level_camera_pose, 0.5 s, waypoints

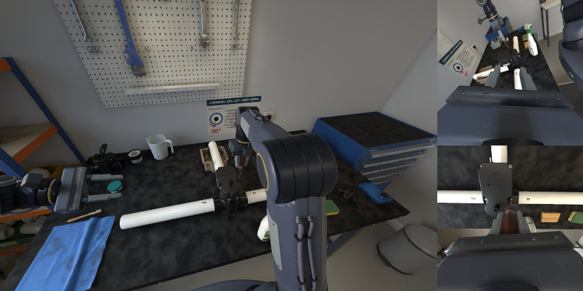R 98 458 477, 0 100 2, 95 0 31, 27. L -301 370 287, 89 30 35, 17 48 -86, 42. Base. Camera 744, 0 60 80, 100 0 0
R524614369500600502595500531027 L425593322589530535517548414042 B500500500

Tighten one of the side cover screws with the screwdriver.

R524613369499600500557501582000
